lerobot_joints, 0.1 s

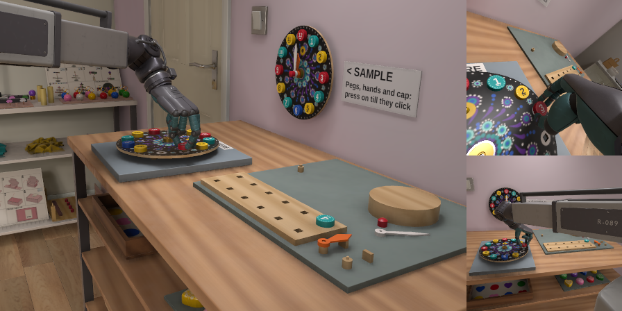R joints -30 82 181 -37 -89 102, 671 227 66, 0 -1 -100, 36 -93 1, 24, tips 16 29 122, 24 67 123, 6 67 123, -8 29 64, -17 31 56. Torso joints 705. Base. Camera 137 -738 350, 55 79 -27, 82 -57 2
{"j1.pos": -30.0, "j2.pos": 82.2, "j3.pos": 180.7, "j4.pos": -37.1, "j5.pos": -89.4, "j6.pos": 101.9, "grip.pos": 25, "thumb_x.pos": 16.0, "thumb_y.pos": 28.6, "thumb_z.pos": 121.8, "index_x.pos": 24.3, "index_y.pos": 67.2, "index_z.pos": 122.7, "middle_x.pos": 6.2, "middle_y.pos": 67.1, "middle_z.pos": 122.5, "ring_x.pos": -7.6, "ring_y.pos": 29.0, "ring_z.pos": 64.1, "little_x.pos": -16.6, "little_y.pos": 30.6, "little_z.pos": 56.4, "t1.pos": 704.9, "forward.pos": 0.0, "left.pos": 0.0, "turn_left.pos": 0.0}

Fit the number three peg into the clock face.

{"j1.pos": -30.0, "j2.pos": 82.2, "j3.pos": 181.0, "j4.pos": -37.1, "j5.pos": -89.4, "j6.pos": 101.9, "grip.pos": 27, "thumb_x.pos": 15.5, "thumb_y.pos": 28.0, "thumb_z.pos": 121.7, "index_x.pos": 24.1, "index_y.pos": 67.9, "index_z.pos": 122.7, "middle_x.pos": 6.5, "middle_y.pos": 68.0, "middle_z.pos": 122.5, "ring_x.pos": -6.5, "ring_y.pos": 29.1, "ring_z.pos": 64.0, "little_x.pos": -15.5, "little_y.pos": 30.7, "little_z.pos": 56.3, "t1.pos": 704.9, "forward.pos": 0.1, "left.pos": 0.0, "turn_left.pos": 0.0}
